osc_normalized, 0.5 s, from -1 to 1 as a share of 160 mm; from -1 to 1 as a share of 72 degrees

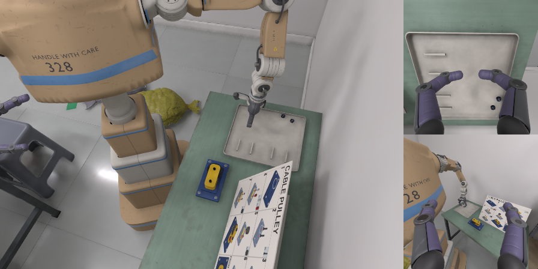R 301 -115 522, -13 99 -7, 99 13 0, 126, tips 0 -74 146, 0 74 147. L 126 507 72, -5 -9 -99, -89 45 1, 27, tips 0 22 130, 0 -21 131. Base. Camera 735 254 993, -54 4 -84, 20 98 -8

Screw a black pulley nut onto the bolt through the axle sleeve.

[0.000, 0.002, 0.000, 0.000, 0.000, 0.000, -1.00, 0.000, 0.000, 0.000, 0.000, 0.000, 0.000, -0.022, 0.164, -0.026, 0.015, -0.007, 0.287, 0.58, 0.000, 0.000, 0.000, 0.000, 0.000, 0.000, 0.000, 0.000, 0.000]
